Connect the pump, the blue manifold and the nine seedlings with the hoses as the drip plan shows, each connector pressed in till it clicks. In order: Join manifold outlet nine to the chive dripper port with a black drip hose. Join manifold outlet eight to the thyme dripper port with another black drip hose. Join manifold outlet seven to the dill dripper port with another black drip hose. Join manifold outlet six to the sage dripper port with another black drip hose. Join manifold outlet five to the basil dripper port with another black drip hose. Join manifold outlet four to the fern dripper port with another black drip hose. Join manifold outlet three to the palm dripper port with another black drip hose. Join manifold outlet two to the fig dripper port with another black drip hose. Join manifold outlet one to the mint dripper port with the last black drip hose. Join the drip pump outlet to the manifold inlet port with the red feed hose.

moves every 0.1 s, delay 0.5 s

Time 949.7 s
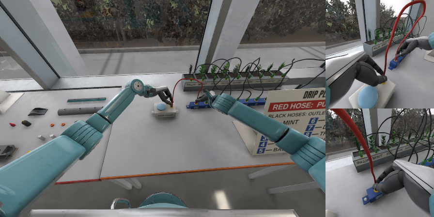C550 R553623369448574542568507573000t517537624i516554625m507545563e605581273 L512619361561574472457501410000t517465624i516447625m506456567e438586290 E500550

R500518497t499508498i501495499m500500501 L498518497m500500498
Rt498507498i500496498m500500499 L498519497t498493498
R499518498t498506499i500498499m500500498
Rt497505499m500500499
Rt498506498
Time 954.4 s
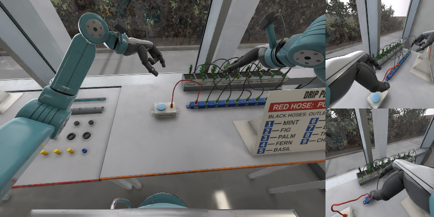C551 R562558346448575541568508573030t515516624i515577625m507544574e623552268 L497560349560574471457500410030t515484624i515423625m507456574e419568297 E500550

hold
hold
hold
hold
hold
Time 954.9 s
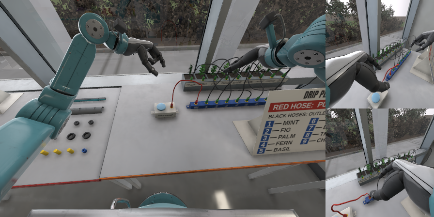C551 R562558346448575541568508573030t515516624i515577625m507544574e623552268 L497560349560574471456500410030t515484624i515423625m507456574e419568297 E500550

done
